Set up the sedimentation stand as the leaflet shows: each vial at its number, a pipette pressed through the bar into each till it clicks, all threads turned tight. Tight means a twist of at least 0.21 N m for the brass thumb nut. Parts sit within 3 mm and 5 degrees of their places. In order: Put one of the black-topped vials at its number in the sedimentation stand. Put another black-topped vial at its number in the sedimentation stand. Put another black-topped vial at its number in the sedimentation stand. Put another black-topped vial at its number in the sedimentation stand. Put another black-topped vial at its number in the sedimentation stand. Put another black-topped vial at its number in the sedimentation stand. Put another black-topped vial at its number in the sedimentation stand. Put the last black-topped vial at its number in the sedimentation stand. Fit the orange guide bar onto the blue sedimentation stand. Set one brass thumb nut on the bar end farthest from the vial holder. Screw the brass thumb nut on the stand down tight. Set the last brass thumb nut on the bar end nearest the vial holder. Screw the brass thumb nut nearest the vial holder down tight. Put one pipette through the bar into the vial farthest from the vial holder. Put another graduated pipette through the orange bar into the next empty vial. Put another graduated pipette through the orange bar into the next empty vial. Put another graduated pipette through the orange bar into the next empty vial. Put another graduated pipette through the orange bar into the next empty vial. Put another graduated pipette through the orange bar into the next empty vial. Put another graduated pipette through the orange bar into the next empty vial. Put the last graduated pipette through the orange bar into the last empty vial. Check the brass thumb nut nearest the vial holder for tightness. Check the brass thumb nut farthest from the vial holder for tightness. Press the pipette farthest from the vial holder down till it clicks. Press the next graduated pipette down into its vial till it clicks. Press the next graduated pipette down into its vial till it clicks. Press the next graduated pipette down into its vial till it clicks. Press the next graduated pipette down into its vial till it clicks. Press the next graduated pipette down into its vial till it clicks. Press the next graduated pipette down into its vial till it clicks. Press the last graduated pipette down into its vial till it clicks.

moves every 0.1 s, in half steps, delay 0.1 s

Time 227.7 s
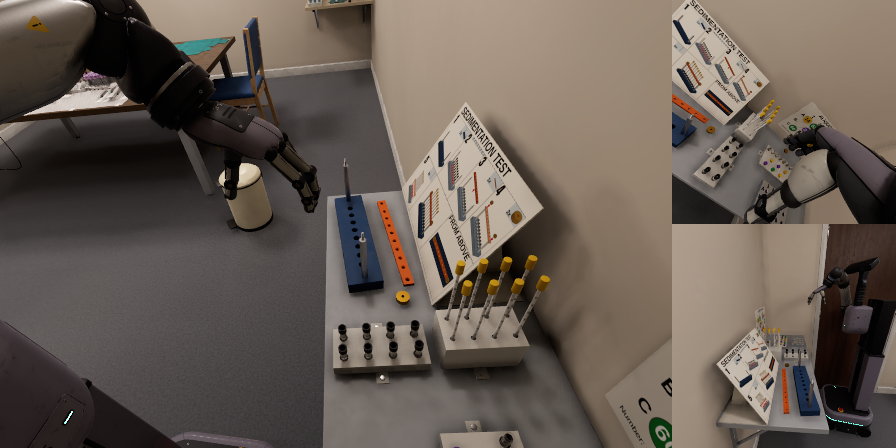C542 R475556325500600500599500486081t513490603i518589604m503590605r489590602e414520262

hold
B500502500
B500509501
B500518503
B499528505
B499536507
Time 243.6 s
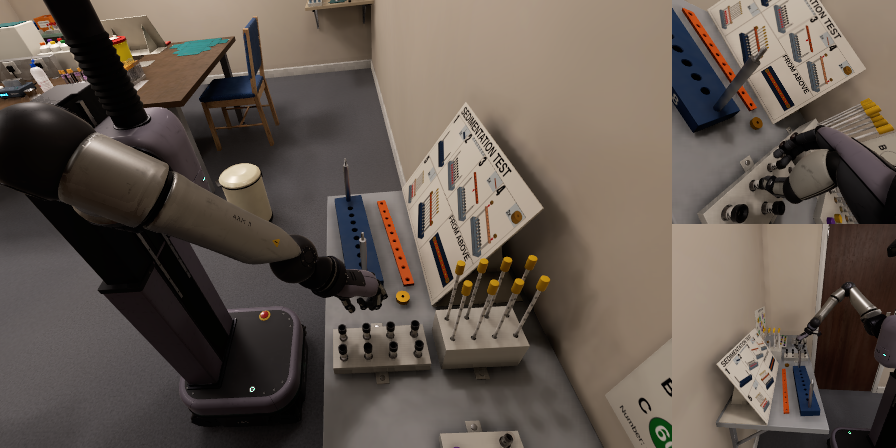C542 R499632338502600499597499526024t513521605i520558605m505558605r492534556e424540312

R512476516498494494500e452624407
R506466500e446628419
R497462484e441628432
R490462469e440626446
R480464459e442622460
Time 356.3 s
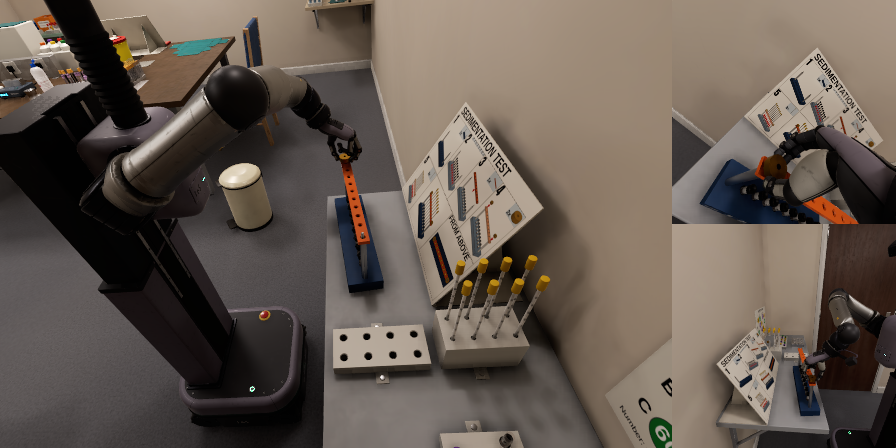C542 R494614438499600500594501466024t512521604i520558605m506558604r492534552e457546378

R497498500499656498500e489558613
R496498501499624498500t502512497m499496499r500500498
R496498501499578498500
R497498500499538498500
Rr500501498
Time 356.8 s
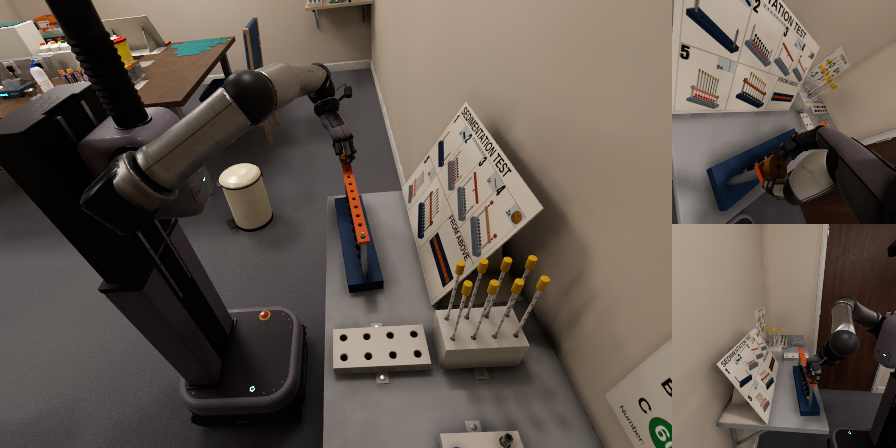C542 R494614438500600500538500408023t512522604i520558605m505558605r492534549e455554393

hold
hold
Rt502510498r500501499
R497498497500496500500t501505499i500498499m500498499
R497498497500464500500t500499500i500501500m500501500r500500501
R497498497500428500500t500498500i500502500m500502500r500499501e508466454
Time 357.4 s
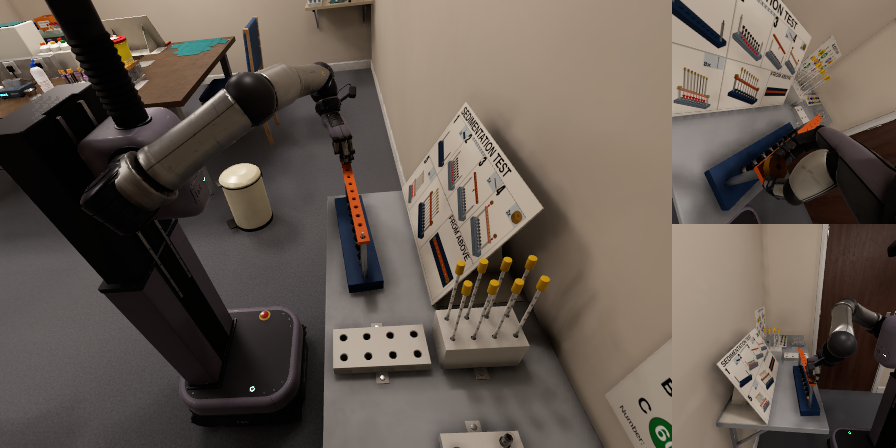C542 R494614438500600500536500407024t512521604i520558605m505558605r492536547e455554393

R499498498500398500500t500498500i500503500m500503500
R499498498500382500500i500502500
R499498498500376500500i500501500m500501500e510460404
R497498500500372500500
R497498500500372500500e514484390
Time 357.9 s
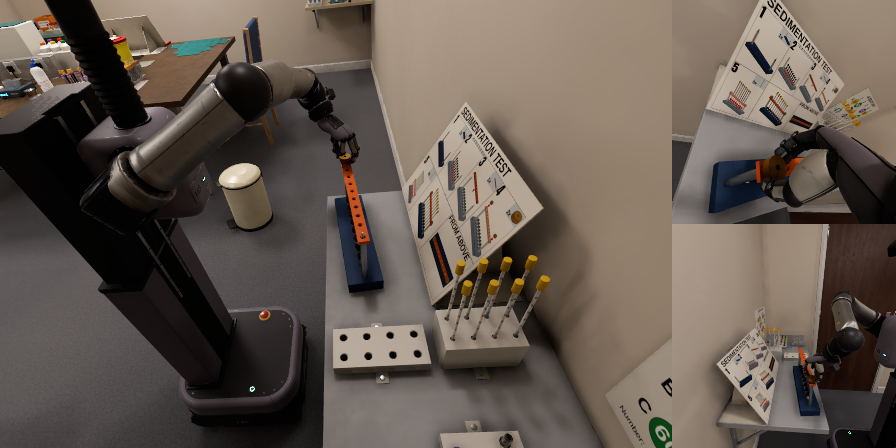C542 R494614438500600500586500448030t513518604i520561605m505560605r492535548e457546378

R497498500500372500500
R497498500500372500500t500499500r500500503
R497500500500378500500t500504500i500497500m501497500r500499507e512520395
R498500501500410500500t500503500i499499500m501500500
Rt501507499i499497500m500498500r500500503
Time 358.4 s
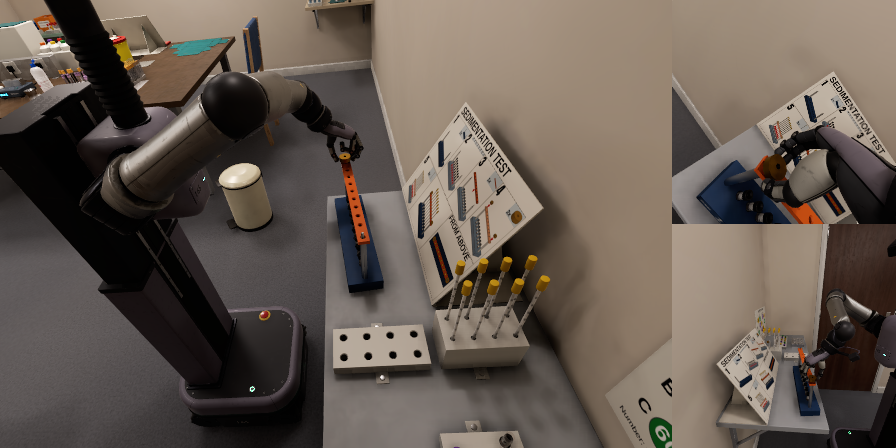C542 R494614438500600499596500528027t513520604i520560605m505559605r492534552e459547359

R498498501502480499500t501510498i499495499m500496499r500501498
R498498501500502500500t501511497r500500497
R498498501500544500500t500512497i500494499m500495499r500500498
R498498501500588500500r500500498e492482573
R498498501500624500500i499494499m500495499r500500498
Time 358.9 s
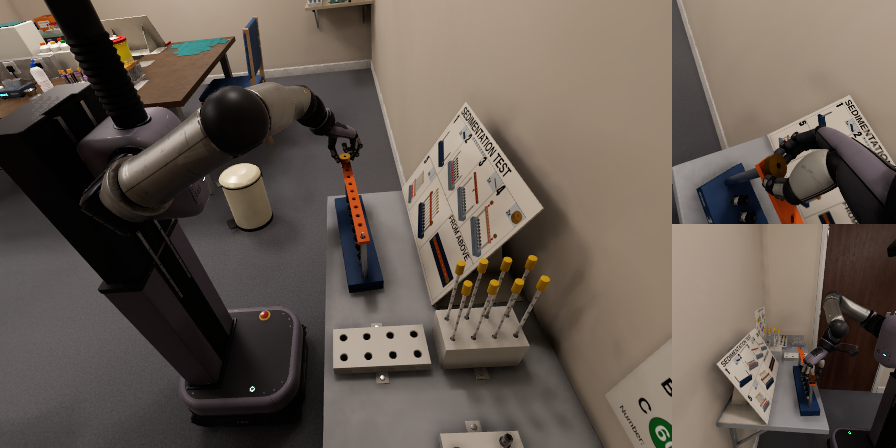C542 R494614438500600500594500533024t513522604i520559605m505558605r492534552e459546360

R498498501499642498500i499493499r500500498e487496620
R498498501499648498500i499494499r500500498
R498498501499650498500e488528621
R497498500499650498500
R497498500499642498500t502509498i499496499m500497499r500501499
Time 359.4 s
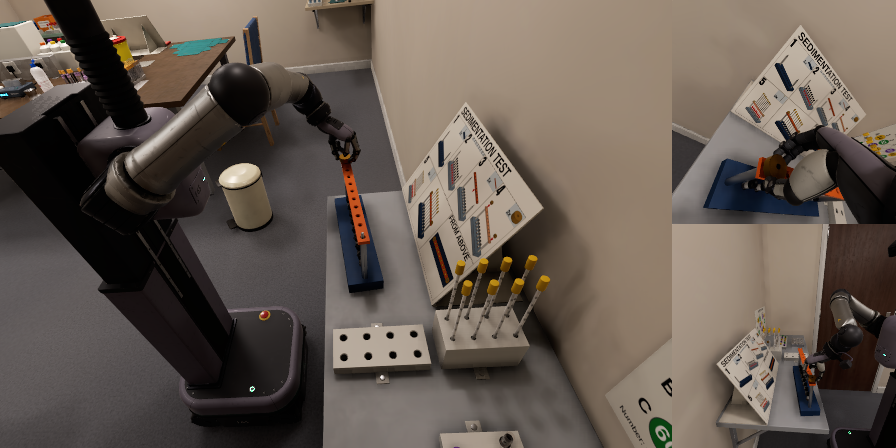C542 R494614438499600500584501446023t511522604i520558605m505557605r492534549e457548383

R497498500499606498500t501503500i500499500m500499500r500501500
R497498500499558498500t500499500i500501500m500501500r500500501e496528538
R499498498499486498500t500498500i500503500m500502500r500499501
R499500498500424500500t500498500i500503500m500503500e508472445
R499498498500378500500
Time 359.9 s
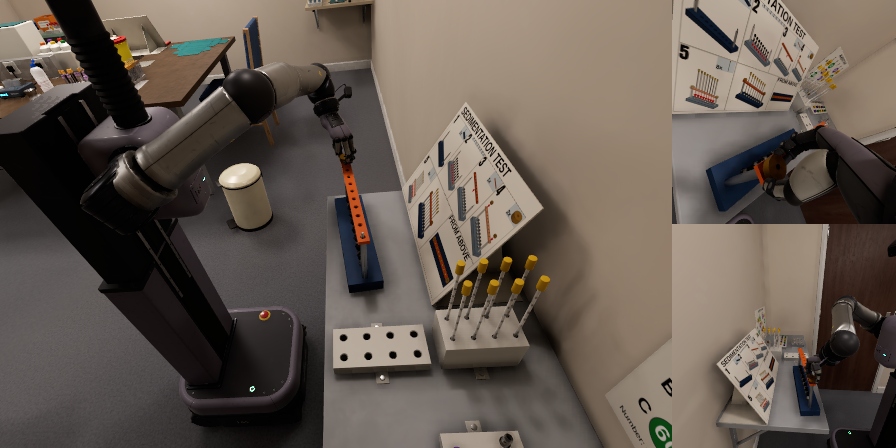C542 R494614438500600500546500411026t511520604i521559605m505559605r492534549e456553391

R499498498500358500500e512456392
R496498498500350500500
R497498500500348500500t501500500e514484372
R496498501500346500500
R497498500500354500500t502504500i499496500m500496500r500500506
